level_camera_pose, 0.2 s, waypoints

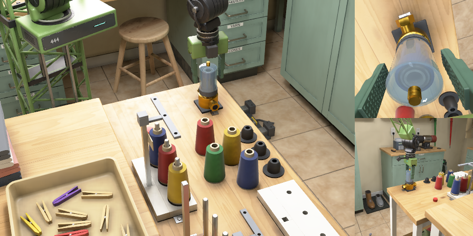R 63 825 1317, 0 100 0, 96 0 28, 72. Base. Camera 930, -2 60 80, 100 4 0
R516706579500600500596500528072 B500500500

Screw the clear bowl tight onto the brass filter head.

R516706579500600500596500528032
